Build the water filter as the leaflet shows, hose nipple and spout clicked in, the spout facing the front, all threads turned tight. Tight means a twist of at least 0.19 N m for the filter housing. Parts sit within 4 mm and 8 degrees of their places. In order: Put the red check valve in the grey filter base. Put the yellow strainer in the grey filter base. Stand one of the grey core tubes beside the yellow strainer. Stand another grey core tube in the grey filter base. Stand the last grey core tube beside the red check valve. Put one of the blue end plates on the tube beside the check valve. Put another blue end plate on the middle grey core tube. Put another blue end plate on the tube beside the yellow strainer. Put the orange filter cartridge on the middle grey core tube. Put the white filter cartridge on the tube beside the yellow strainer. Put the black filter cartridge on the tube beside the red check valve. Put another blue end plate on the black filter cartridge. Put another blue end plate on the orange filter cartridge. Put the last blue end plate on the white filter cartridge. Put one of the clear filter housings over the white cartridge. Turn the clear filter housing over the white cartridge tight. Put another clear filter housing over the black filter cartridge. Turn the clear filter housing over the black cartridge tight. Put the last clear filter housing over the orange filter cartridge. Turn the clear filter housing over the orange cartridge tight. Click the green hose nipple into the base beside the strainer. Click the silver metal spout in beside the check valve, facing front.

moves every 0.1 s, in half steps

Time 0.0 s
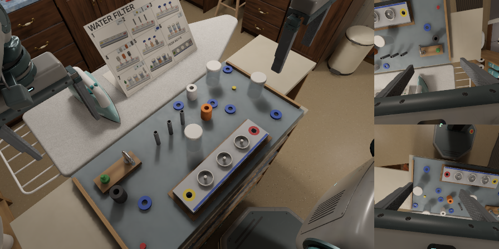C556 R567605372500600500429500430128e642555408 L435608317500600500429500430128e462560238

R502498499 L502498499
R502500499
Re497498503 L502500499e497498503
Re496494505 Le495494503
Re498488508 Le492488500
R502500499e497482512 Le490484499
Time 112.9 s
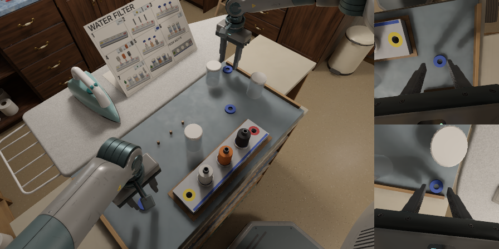C556 R541675443500600500426500567058e616583409 L466673301500600500429501429059e446578223

L481524486
hold
hold
hold
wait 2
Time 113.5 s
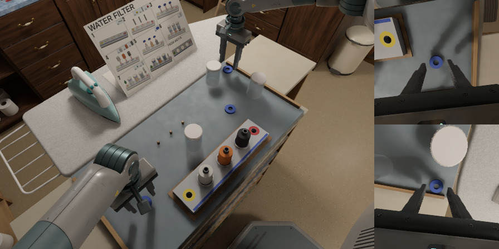C556 R541675443500600500426500567058e616583409 L465675300500600500429500429059e446580221

hold
L504498501
hold
hold
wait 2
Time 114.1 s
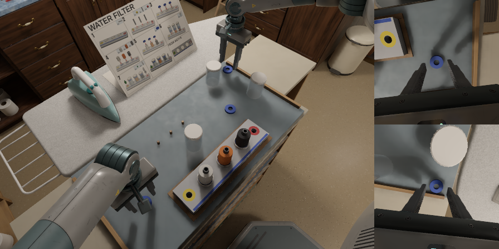C556 R541675443500600500426500567058e616583409 L465675300500600500429500429059e446580222

R503514497
R503530497
R503540497
R501536498
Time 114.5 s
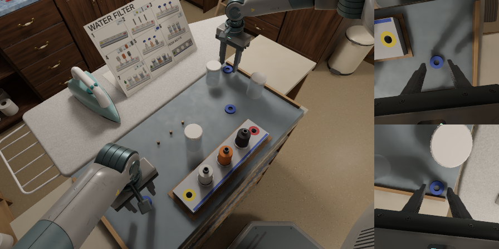C556 R541680443500600500426500567058e615585409 L465675300500600500429500429059e446580222

R501524498
R501512498
hold
hold
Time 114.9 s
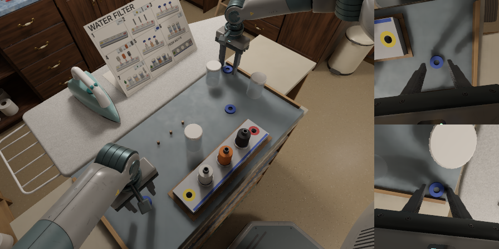C556 R541682443500600500426500567058e615587409 L465675300500600500429500429059e446580222

R502500499500500500476
hold
hold
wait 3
R501478498
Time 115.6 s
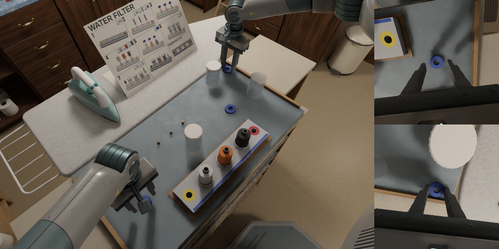C556 R541682443500600500426500567041e615587409 L465675300500600500429500429059e446580222

R501456496500498500500
R501424488500492500500
R503402476500482500500
R501390451500474500500
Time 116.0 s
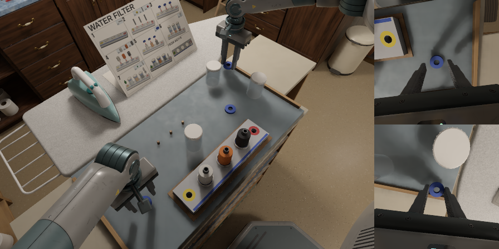C556 R541674442500600500424500565041e617582409 L465675300500600500429500429059e446580222

R503392424500470500500e524432496
R503404399500468500500
R503416385498466499500
R503430372498466499500
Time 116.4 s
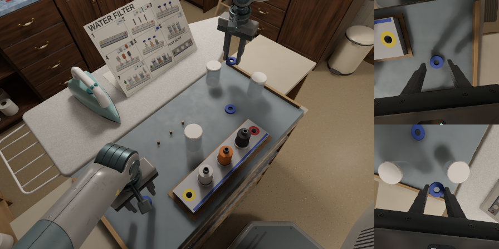C556 R541658429499600501414499551041e623571409 L465675300500600500429500429059e446580222

R502442366498466499500
R504452360498466499500
R503460357498466499500
R503466355498466499500e488468490
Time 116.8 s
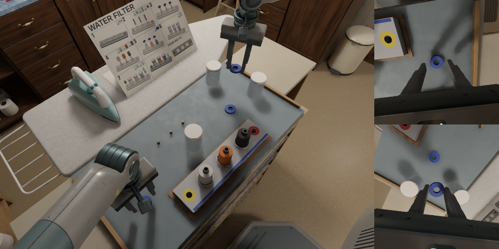C556 R541650408499600501406499534041e626565408 L465675300500600500429500429059e446580222

R502472353498466499500e476470489
R502478353498466499500e470470488
R502484351498466499500
R502490353498466499500
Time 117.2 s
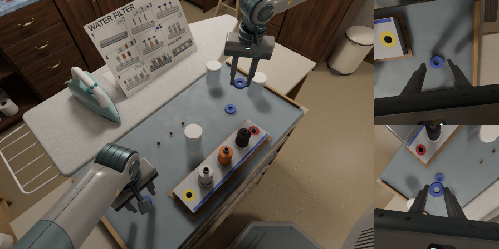C556 R542646385499600501401499516041e623560406 L465675300500600500429500429059e446580222

R504496354498466499500
R504504354498466499500
R503512355498466499500e425486479
R503524370498466499500e424496481
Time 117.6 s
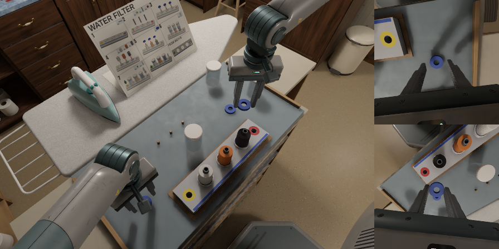C556 R542646363500600501400500498041e614557403 L465675300500600500429500429059e446580222

R504532389498466499500
R503536422498468499500
R503534453500470500500
R504524478500478500500
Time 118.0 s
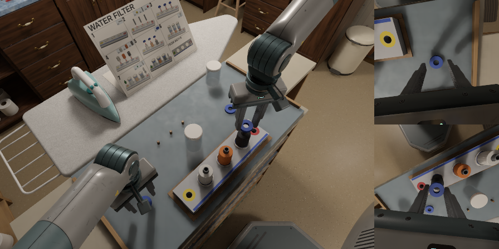C556 R542652348500600500402500480041e604558401 L465675300500600500429500429059e446580222

hold
R503504497
hold
hold
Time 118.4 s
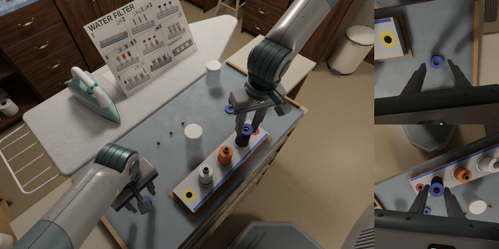C556 R543653347500600500403500474041e603559401 L465675300500600500429500429059e446580222

hold
R502500499
R502502499
R502506499
R502510501
R502510501
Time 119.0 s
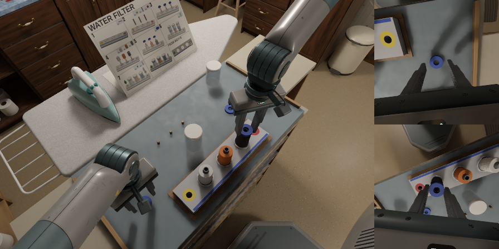C556 R543654347500600500403500475041e603560401 L465675300500600500429500429059e446580222

R502512501
R502512499
R502512499
R502510499
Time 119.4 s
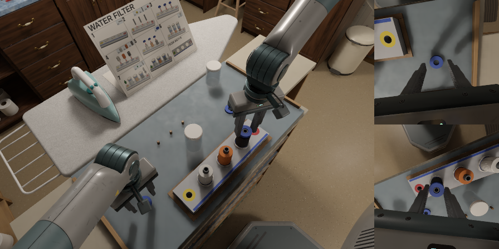C556 R542656347500600500403500475041e602561401 L465675300500600500429500429059e446580222

R502510499
hold
hold
hold
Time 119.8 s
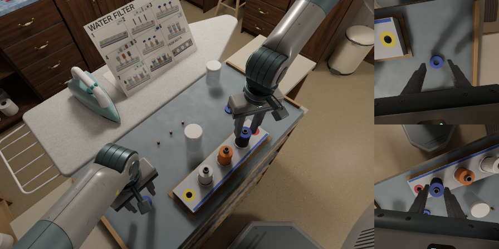C556 R542658347500600500403500475041e602562401 L465675300500600500429500429059e446580222

hold
R504500501500500500512
hold
hold
R502498499
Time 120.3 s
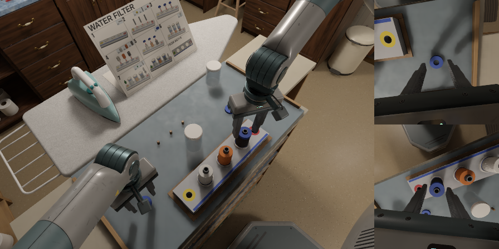C556 R543658347500600500403500475053e602562401 L465675300500600500429500429059e446580222

R502488501499498502500
R502470501499496502500
R500464521500490500500e522480502
R498468551500482500500
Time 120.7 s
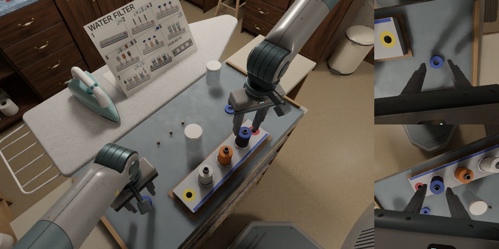C556 R542655348500600500404500473053e603561401 L465675300500600500429500429059e446580222

R495488584500476500505
R492508610500472500500
R493528621500470500500
R494542625500470500500e544546523
